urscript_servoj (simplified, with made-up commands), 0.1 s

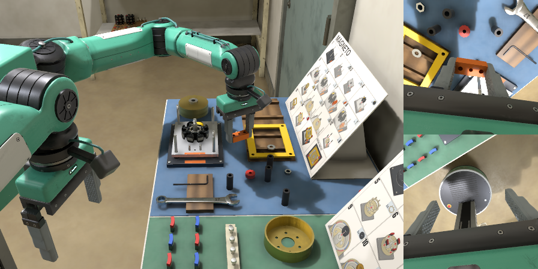R joints 109 40 -80 125 -65 99 -92, 403 -130 284, 0 0 -100, 0 -100 0, 110. L joints 72 69 -67 110 85 -97 -8, 531 400 117, 1 0 -100, -74 -67 -1, 47. Torso joints 577. Base. Camera 730 -471 731, -27 78 -57, 95 31 -2
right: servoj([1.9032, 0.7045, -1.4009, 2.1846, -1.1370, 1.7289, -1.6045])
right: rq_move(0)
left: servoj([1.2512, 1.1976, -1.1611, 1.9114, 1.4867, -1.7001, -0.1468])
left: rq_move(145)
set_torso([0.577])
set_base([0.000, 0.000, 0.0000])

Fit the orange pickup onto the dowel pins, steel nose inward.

left: servoj([1.2109, 1.3547, -1.1371, 2.0789, 1.5410, -1.6748, -0.3342])
left: rq_move(168)
